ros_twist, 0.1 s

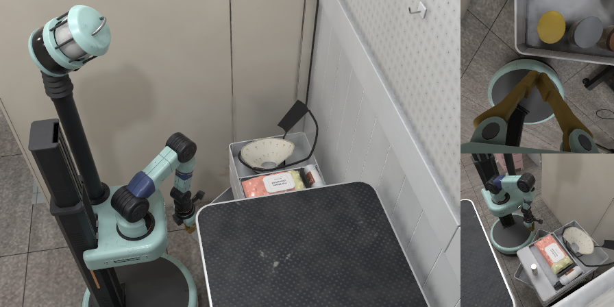R 220 123 423, 6 7 -100, 48 -88 -3, 0. Camera 224 -958 2021, 9 66 -75, 99 -16 -2

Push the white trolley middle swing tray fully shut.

twist: {linear: {x: 0.003, y: 0.014, z: -0.135}, angular: {x: 0.06, y: 0.02, z: -0.08}}
gripper: {position: 0.000}
